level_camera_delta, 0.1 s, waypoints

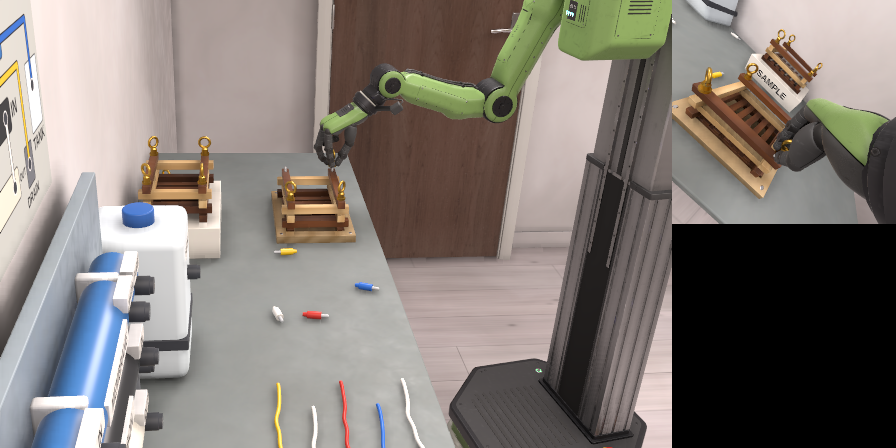R 24 670 1733, -12 99 2, -94 -10 -33, 4, tips 15 36 124, 24 51 126, 6 58 126, -10 43 56. Base. Camera 784, 2 43 90, 100 -5 0

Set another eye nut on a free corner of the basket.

R500510500501499499496t500511496i500499500m499488494r500500501 B499500500
